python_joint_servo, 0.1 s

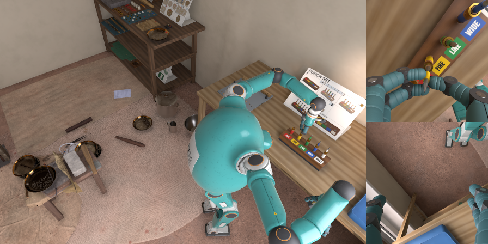R joints 121 120 -97 131 -71 93 124, 277 -403 239, 0 0 -100, 0 100 0, 126, tips 0 -75 146, 12 74 147, -12 74 147. L joints 89 52 -67 102 -93 95 -46, 467 137 141, 3 6 -100, -41 -91 -7, 0, tips 0 10 130, 12 -9 131, -12 -4 129. Torso joints 472. Base. Camera -325 -768 1306, 5 66 -75, 100 -8 0
right.servo_j([2.106, 2.097, -1.696, 2.294, -1.235, 1.619, 2.173])
right.gripper.move(0.126)
right.move_thumb(0.000, -0.075, 0.146)
right.move_index(0.012, 0.074, 0.147)
right.move_middle(-0.012, 0.074, 0.147)
left.servo_j([1.558, 0.908, -1.168, 1.785, -1.620, 1.658, -0.798])
left.gripper.move(0.000)
left.move_thumb(0.000, 0.010, 0.130)
left.move_index(0.012, -0.009, 0.131)
left.move_middle(-0.012, -0.004, 0.129)
torso.move(0.472)
base.move(0.000, 0.000, 0.000)

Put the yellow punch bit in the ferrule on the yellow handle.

left.servo_j([1.549, 0.906, -1.173, 1.786, -1.631, 1.649, -0.798])
left.move_thumb(0.000, 0.006, 0.127)
left.move_index(0.012, -0.003, 0.128)
